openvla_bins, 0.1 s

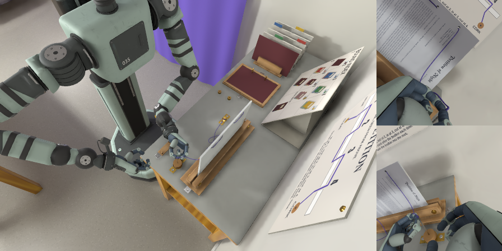R -151 111 779, 67 -38 64, 59 79 -15, 10, tips 15 23 90, 14 56 92, 6 37 62, -9 33 56. L -42 130 816, -19 82 -55, -98 -20 4, 0, tips 14 -32 91, 16 -42 92, 5 -37 59, -9 -34 52. Base. Camera 1620, 0 -51 -86

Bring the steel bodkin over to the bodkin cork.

128 128 128 128 128 128 33 128 128 128 128 128 128 128 128 128 128 128 128 128 128 128 128 128 128 0 127 131 129 127 123 130 128 128 130 128 128 129 128 128 128
